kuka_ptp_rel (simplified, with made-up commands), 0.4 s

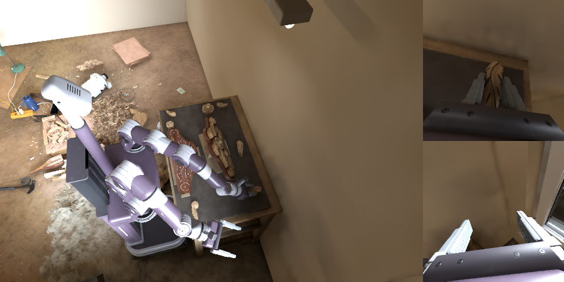R joints 48 -19 38 115 -52 -27 -134, 413 -466 1196, 82 -39 -41, -47 -87 -11, 94. L joints -42 81 -2 54 -84 33 -66, 638 -168 881, 79 3 -62, 4 -100 0, 37. Torso joints 737. Base. Camera 252 -675 2302, 15 52 -84, 97 -25 1

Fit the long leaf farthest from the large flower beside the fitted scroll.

R: PTP_REL {A1 0.01, A2 0.08, A3 -0.03, A4 -0.06, A5 -0.04, A6 0.01, A7 0.05}
L: PTP_REL {A1 8.38, A2 -30.41, A3 14.29, A4 26.01, A5 -33.29, A6 -16.49, A7 17.70}
L: GRIP(26.8)
